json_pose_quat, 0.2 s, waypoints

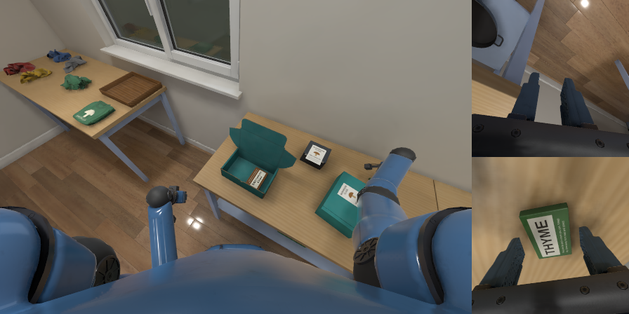R 461 -749 28, -5 -33 -94, 99 -13 -1, 75. L 375 263 36, 35 1 -94, 0 100 1, 31. Base. Head 0 55. Camera 103 -1 762, 57 0 -82, 0 -100 0
{"right": {"position": [0.461, -0.749, 0.028], "rotation": [0.109, 0.740, 0.651, -0.129], "gripper": 0.075}, "left": {"position": [0.375, 0.263, 0.036], "rotation": [0.177, 0.003, 0.984, 0.007], "gripper": 0.031}, "base": [0.000, 0.000, 0.000], "head": [0.001, 0.961]}

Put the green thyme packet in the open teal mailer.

{"right": {"position": [0.461, -0.749, 0.019], "rotation": [0.110, 0.740, 0.651, -0.129]}, "left": {"position": [0.374, 0.264, 0.036]}}
